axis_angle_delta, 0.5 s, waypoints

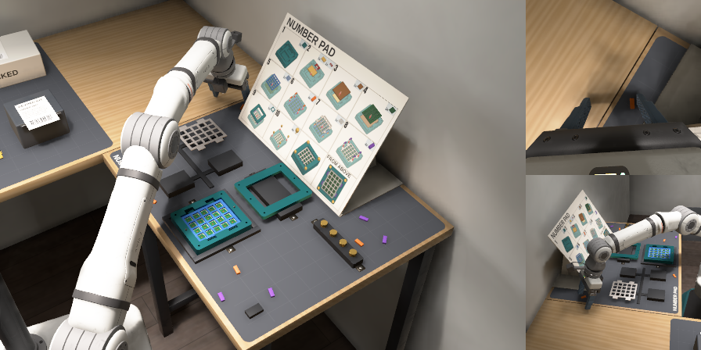R 553 621 29, 25 27 -93, 74 -68 0, 79. Camera 134 -634 985, 27 67 -69, 93 -38 0

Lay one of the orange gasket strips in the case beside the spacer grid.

position: 0.3 -0.8 -1.2; rotation: -0.24 0.54 -0.81 1.2; gripper: 6.9
